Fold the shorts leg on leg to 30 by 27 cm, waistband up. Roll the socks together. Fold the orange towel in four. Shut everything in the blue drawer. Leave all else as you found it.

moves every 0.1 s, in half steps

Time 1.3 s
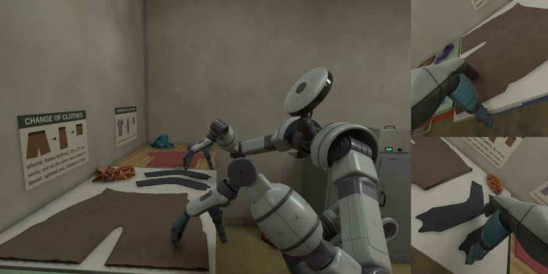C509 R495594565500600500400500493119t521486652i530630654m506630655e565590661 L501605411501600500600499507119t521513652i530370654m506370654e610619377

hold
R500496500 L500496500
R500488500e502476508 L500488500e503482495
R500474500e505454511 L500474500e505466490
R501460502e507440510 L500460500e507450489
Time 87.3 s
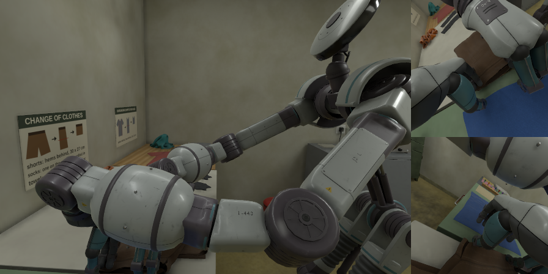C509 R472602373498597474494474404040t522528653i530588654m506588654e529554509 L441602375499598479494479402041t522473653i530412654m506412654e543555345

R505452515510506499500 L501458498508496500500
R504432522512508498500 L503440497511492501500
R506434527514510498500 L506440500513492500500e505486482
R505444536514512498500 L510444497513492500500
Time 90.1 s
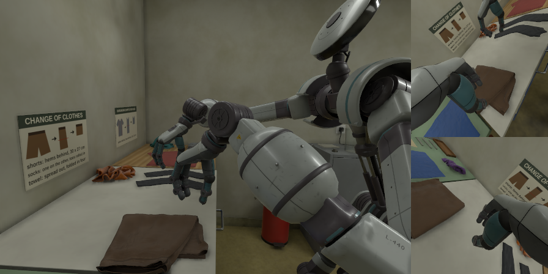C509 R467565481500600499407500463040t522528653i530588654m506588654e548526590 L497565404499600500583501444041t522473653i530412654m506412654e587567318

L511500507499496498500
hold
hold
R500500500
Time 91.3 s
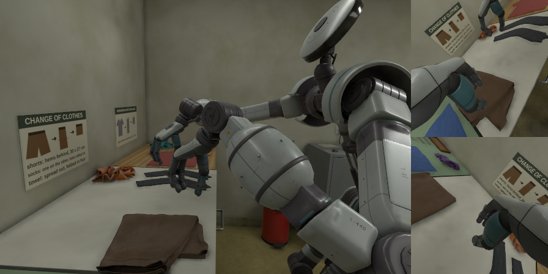C509 R462566494500600500407500463040t522528653i530588654m506588654e544526603 L492566416500600500583500444041t522473653i530412654m506412654e581567331

B518464500
B519462500
B519460500
B519460500
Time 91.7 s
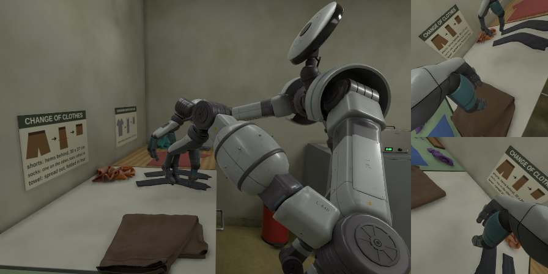C509 R454566512500600500407500463040t522528653i530588654m506588654e537526619 L484566434500600500583500444041t522473653i530412654m506412654e575567346

B519462500
B518464500
B517467500
B515470500
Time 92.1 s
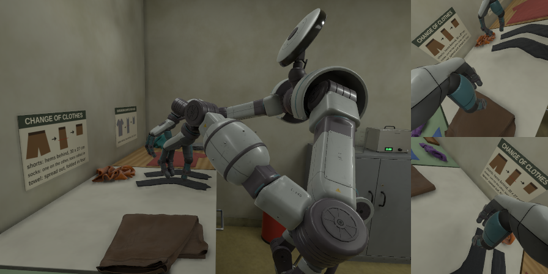C509 R449566525500600500407500463040t522528653i530588654m506588654e531526634 L479566448500600499583499445041t522473653i530412654m506412654e568567362

B512475500
B510479500
B507485500
B505490500
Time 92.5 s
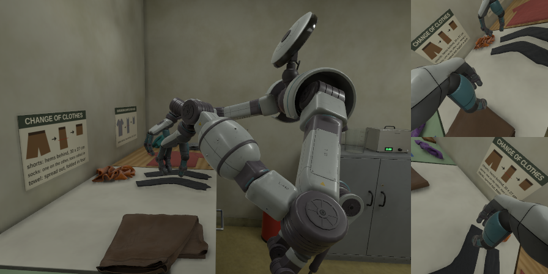C509 R445566535500600499407500463040t522528653i530588654m506588654e527526643 L475565457500600499583499445041t522473653i530412654m506412654e564567371

hold
hold
hold
hold
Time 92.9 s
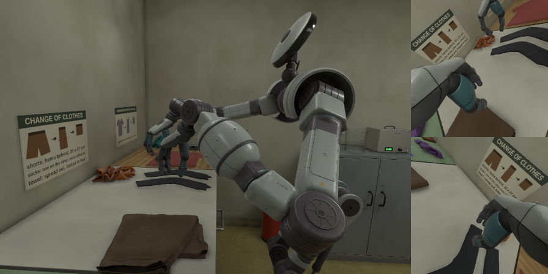C509 R445566535500600500407500463040t522528653i530588654m506588654e527526644 L475566457500600500583500445041t522473653i530412654m506412654e564567372

hold
hold
R496502514 L505500524t500499500i500501500m500501500
R490502524t500504500i500498500m500499500 L512500547t500495500i500502500
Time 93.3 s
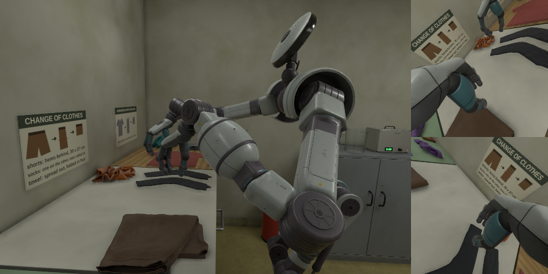C509 R444566535500600500407500463040t522528653i530588654m506588654e527526644 L475566459500600500583500445040t521472653i530412654m506412654e563567372

R487504533t500501500i500499500 L518502566t500499500i500500501
R484506538t500504499i500497499m500498499 L517502572501500502500t500496500i500503500m500502500
R483510541t500499500i500501500m500499500 L518506576t500502500i500499500m500501500
R483510541i500501500 L520506580m500500501
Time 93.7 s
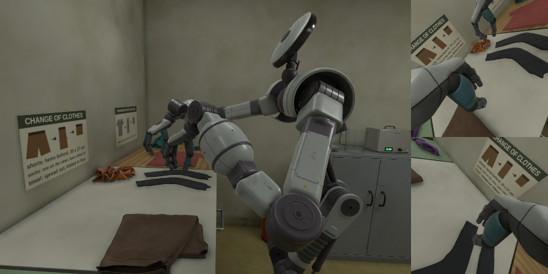C509 R441567544500600500407500463036t522531653i530586654m506587654e530526648 L479566475499600500583500445036t522470653i530414655m506414654e557572380

R485512540m500501501 L521510585502500501500i500499500m500499500
R483514541 L522510589
R483518542500498500500e518496518 L526514593
R482518543 L525514597
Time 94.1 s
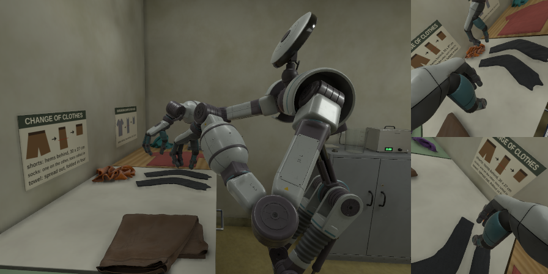C509 R438570552500600500407500462038t522529653i530587654m506587655e534526651 L483569493499600500583501445038t521472653i530413655m506413654e549578392

R480520544 L526518601502500501500
R480524539 L526520601
R480524539 L528522600
R482524537 L528522600501500502500
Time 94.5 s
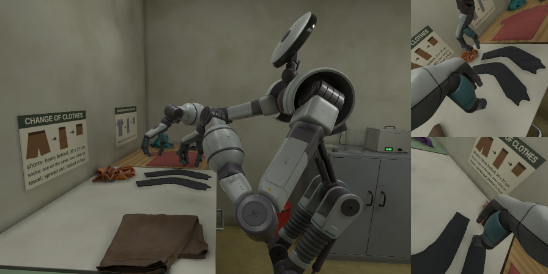C509 R434575560500600500407500462038t522529653i530587654m506587655e536527653 L489573513498600501583502445038t521472653i530413655m506413654e543585408

R483528534 L528522602
R483530532 L528522602502500501500
R483530528 L528524607503500503500
R483532528500500500500 L530528606
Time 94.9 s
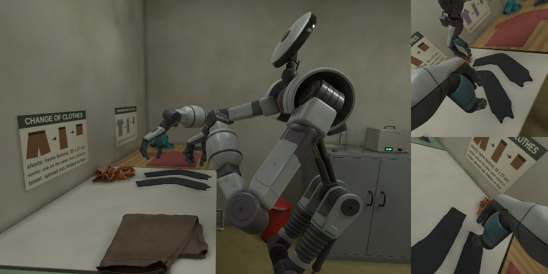C509 R430581566500600500407500462038t522529653i530587654m506587655e538528654 L494578534497600502583504445038t521472653i530413655m506413654e539590426

R485536525 L531530605
R485538525e502506501 L530532602502502501500
R486540523500500500500e502506499 L527536596
R485540521 L524538587503500503500e494504550
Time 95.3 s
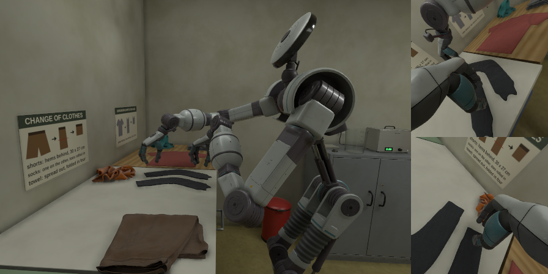C509 R427589571501600500408501462038t522529653i530587654m506587655e539530654 L500585554496600503583505445038t521472653i530413655m506413654e539595443

R488540516 L522538575e481490529
R489542514502500499500 L517542564e490496522
R491540511 L512544548e506508521
R491536511 L510548539502502501500e517514516
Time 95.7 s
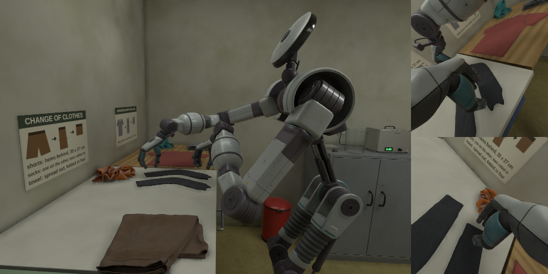C509 R425597574501600501408502462038t522529653i530587654m506587655e539533653 L503593567495600503583506445038t521472653i530413655m506413654e537595449

R493534511500500500500 L507552529e521516506
R492528509 L505552524e521514500
R495520506 L502536512
L501516504
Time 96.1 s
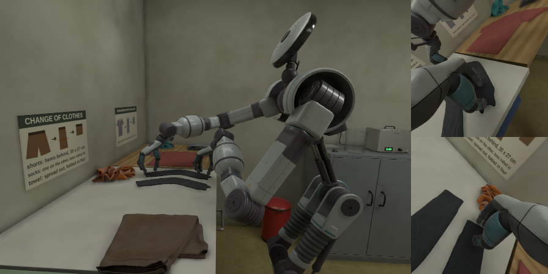C509 R424602576501600501408502462038t522529653i530587654m506587655e539535652 L504602571494600504583507444038t521472653i530413655m506413654e541597450

hold
hold
R500500500
R498506501 L500506500
